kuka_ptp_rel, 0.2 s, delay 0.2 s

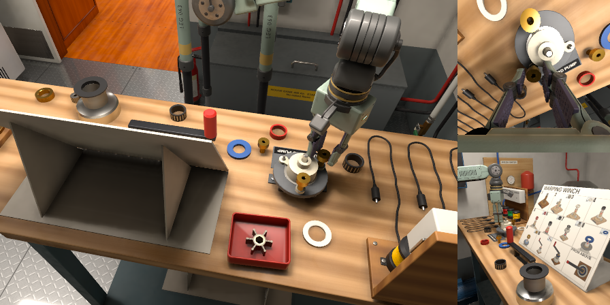R joints -88 110 84 97 70 93 22, 632 303 90, 0 0 -100, -54 -84 0, 30. Torso joints 618. Base. Camera 1083 185 587, -63 -10 -77, -18 98 2

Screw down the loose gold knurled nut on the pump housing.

PTP_REL {A1 0.03, A2 -0.32, A3 -0.29, A4 0.01, A5 0.29, A6 0.30, A7 2.97}
GRIP(0.0)
